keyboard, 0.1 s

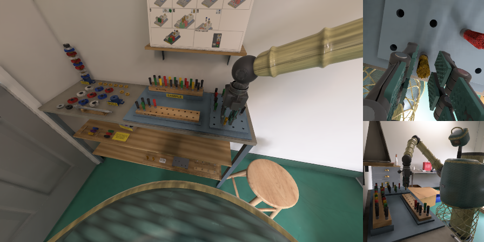R 213 409 399, 0 100 0, 98 0 -21, 25. Base. Camera 486, 0 73 68, 100 0 0

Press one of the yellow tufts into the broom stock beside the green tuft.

> f3
